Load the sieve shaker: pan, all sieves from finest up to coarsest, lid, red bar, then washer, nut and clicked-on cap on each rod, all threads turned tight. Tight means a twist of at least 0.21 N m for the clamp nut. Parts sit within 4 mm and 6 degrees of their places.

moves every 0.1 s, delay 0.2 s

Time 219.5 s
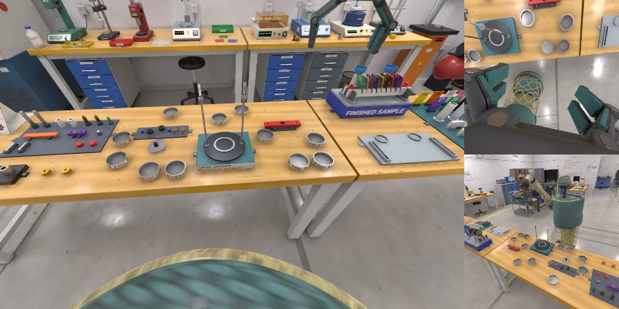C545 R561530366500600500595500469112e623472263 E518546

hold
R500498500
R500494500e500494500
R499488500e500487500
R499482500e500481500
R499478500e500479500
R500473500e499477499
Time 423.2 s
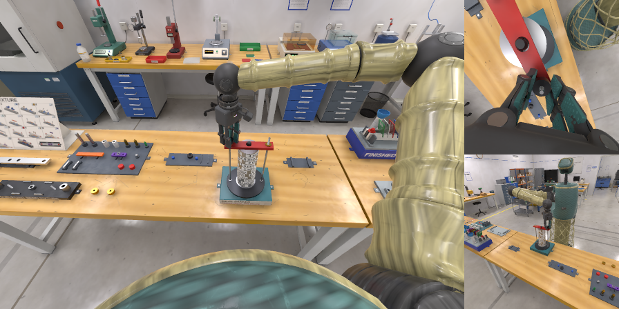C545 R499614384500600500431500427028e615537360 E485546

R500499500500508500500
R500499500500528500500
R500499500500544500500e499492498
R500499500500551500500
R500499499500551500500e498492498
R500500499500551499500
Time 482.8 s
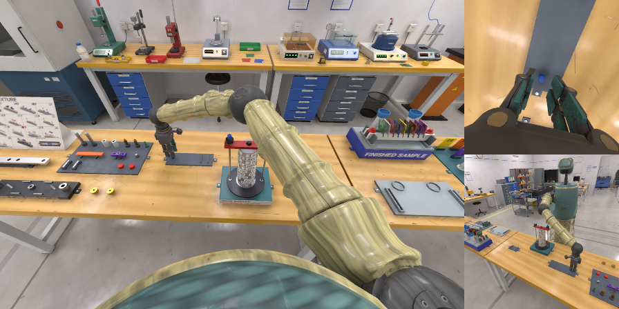C545 R418676431500600500498500400032e514573376 E485546

R501500500
hold
hold
hold
R500506499500500500494
R500512499
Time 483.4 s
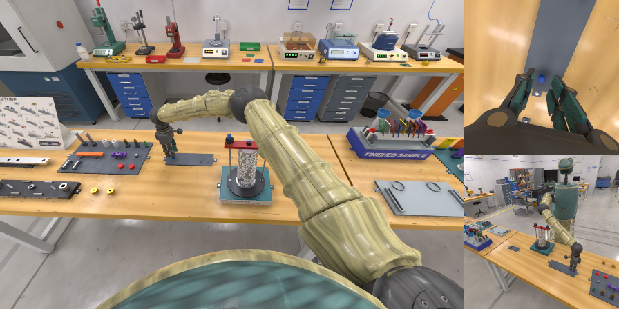C545 R418676431500600500498500400032e514573376 E485546

R500515499
R500514500
R500512500
R500510500e500509499
hold
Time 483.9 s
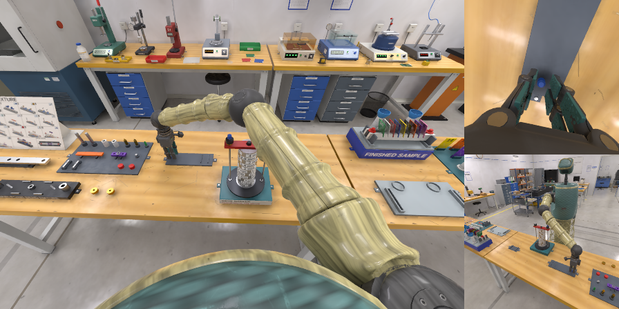C545 R418683431500600500498500400026e513577375 E485546

hold
hold
R500500500500500500474
R500500500
hold
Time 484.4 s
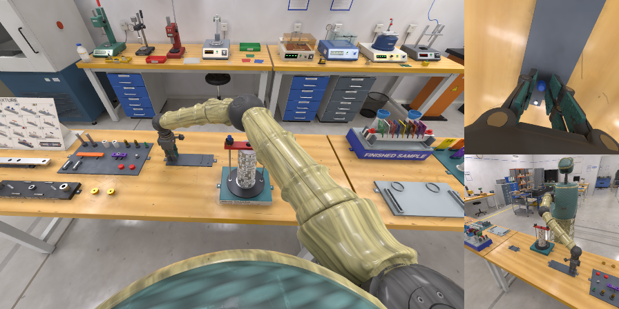C545 R418686431500600500498500400026e513579375 E485546

hold
hold
hold
R500493500
R500485500
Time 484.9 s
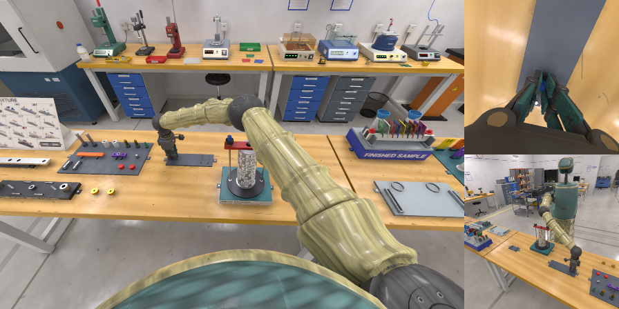C545 R418686431500600500498500400010e513580375 E485546

R503472499
R507462496e518474505
R514454495
R521454491500499500500
R530457489500498500500e539462506
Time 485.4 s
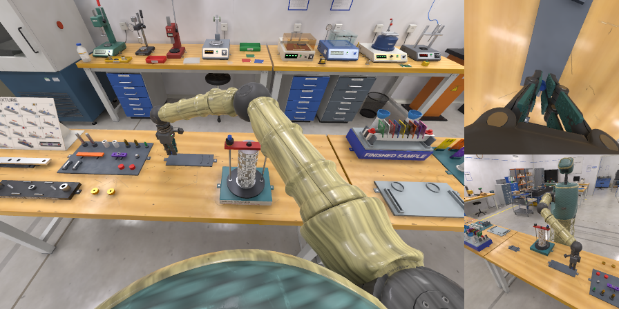C545 R421670429500600500498500400010e520567377 E485546

R535462486499497500500
R540466485498497500500
R543468483499497499500e547469500
R543469482499497499500e548473498
R543470482499497500500e548472495
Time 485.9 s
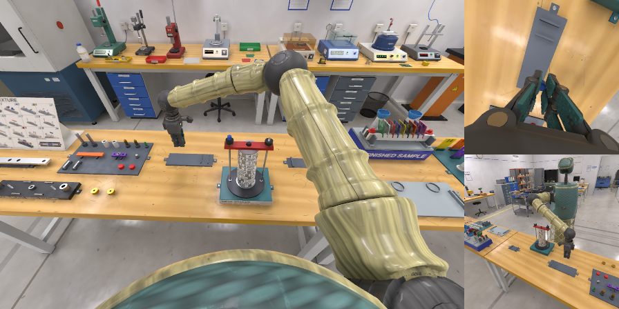C545 R440650422500600501503501400010e543547378 E485546

R543470483499497500500e547474493
R543470483499497499500e547476491
R543470483499497499500e546478489
R543470483e546479487
R543470483499498500500e547481485
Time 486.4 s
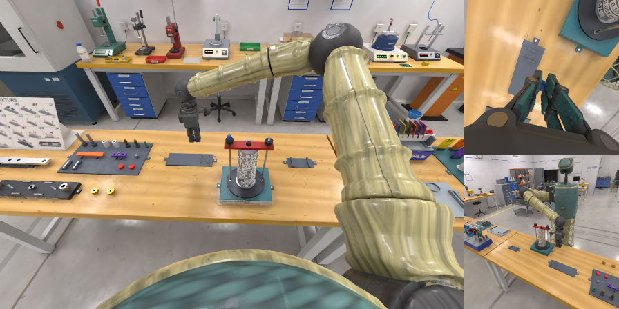C545 R463634413500600501508501400010e569533374 E485546

R543470482499497499500e547484484
R543470482499497499500
R543470483499497499500
R543470483499497499500e546488478
R544470483499497499500e547492477
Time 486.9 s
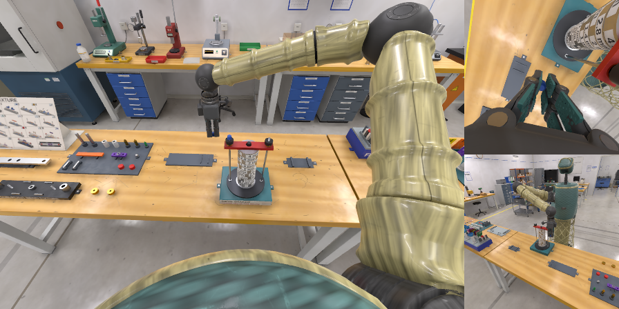C545 R486618403500600501513501401010e594524364 E485546

R545472483499497500500e547494475
R545475482499497500500e547496473
R546478481499497499500e546501472
R547481481499497499500e547506471
R549486480499497499500e547509469
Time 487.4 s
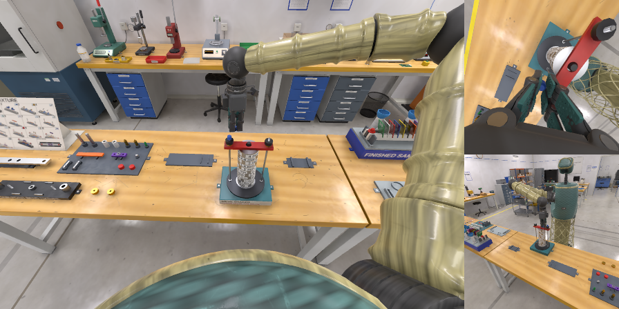C545 R510604394499600501519501402010e619522350 E485546

R549490480e546512468
R544497482500498499500e541515471
R535503486500498499500e533516477
R523507491499498499500
R512508495
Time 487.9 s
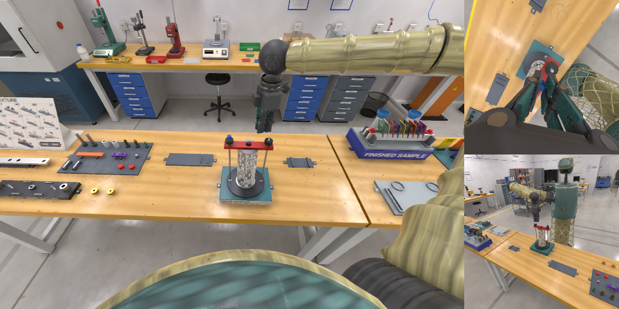C545 R533600384499600501523501403010e642529335 E485546

R504505498
hold
hold
hold
hold
R500503499
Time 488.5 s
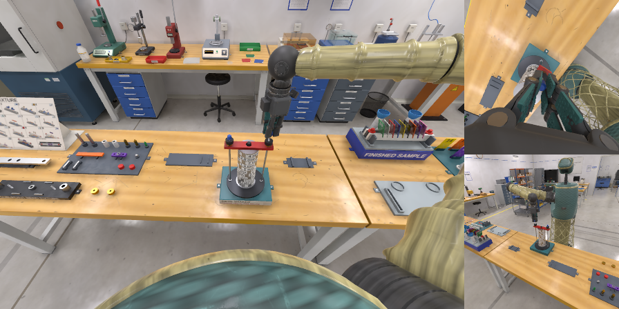C545 R537603383500600500524500403010e645531333 E485546

R499506499
R499508500
R499507500
R499506500
R499506500
R500507499
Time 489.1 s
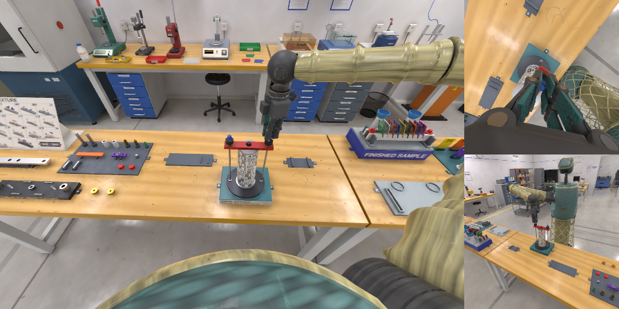C545 R537606383500600500524500403010e645532333 E485546

R500507499
R500508500
R499511500
R500514500
R500517500
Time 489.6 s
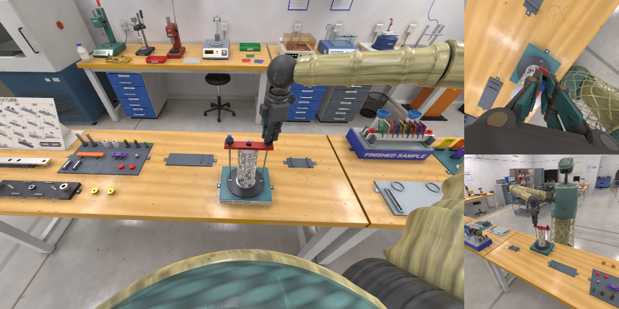C545 R537608383500600500524500403010e645532334 E485546

hold
hold
R500513500
R500508500e501507502
R500503500e502503500
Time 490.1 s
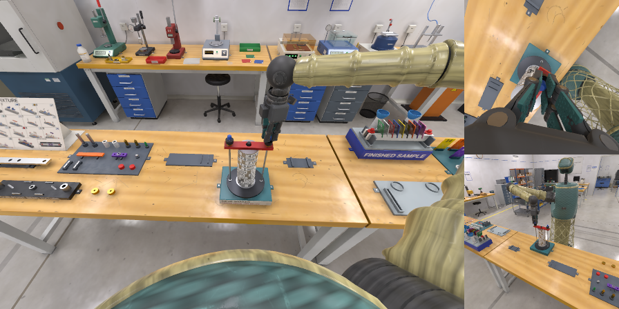C545 R537608383500600501524501403010e645532335 E485546

R500499500e501500499
R500498500
hold
hold
R500498500500500500517
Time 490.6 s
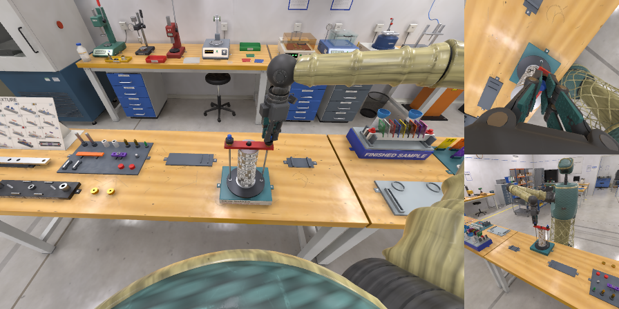C545 R537608383500600500524500403010e645532334 E485546

hold
hold
hold
R499494499
R499484499
R499470500500500500540
